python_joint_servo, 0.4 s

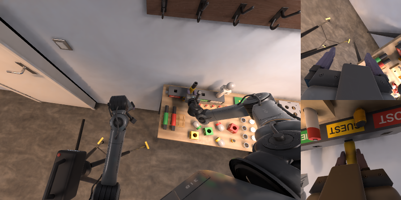R joints 17 52 -90 76 53 -54 -89, 393 -510 93, 64 -59 -49, 67 74 0, 34. L joints 15 -4 -39 90 12 -100 27, 462 -12 241, 12 0 -99, 0 -100 0, 94. Torso joints 710. Base. Camera 208 -30 967, 31 -19 -93, -53 -85 0
right.servo_j([0.300, 0.908, -1.579, 1.325, 0.917, -0.935, -1.557])
right.gripper.move(0.034)
left.servo_j([0.267, -0.073, -0.675, 1.577, 0.214, -1.739, 0.465])
left.gripper.move(0.094)
torso.move(0.710)
base.move(0.000, 0.000, 0.000)

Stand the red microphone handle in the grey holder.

right.servo_j([0.298, 0.914, -1.590, 1.352, 0.945, -0.949, -1.579])
right.gripper.move(0.048)
left.servo_j([0.267, -0.072, -0.676, 1.578, 0.214, -1.740, 0.466])
